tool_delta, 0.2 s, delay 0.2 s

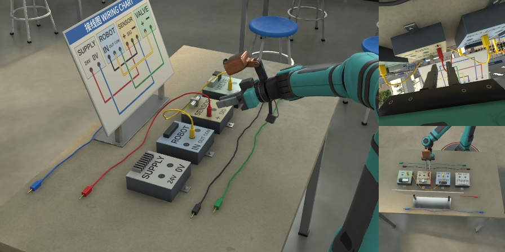R 103 733 1269, -84 45 31, -38 -6 -92, 22. Camera 835, 0 54 84, 100 -1 0

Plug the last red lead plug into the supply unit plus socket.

R454520475512518532503
